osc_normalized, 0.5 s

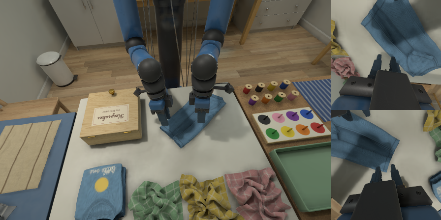R 508 -104 78, 25 16 -95, 92 -34 19, 29. L 523 39 90, 16 7 -98, -95 29 -13, 26. Base. Camera 840 -125 609, -58 4 -81, 12 99 -4

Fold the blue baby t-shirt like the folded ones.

[-0.042, 0.007, -0.044, 0.012, 0.184, -0.509, 0.31, 0.258, -0.353, -0.069, -0.099, 0.205, -0.542, 0.30, 0.000, 0.000, 0.000]
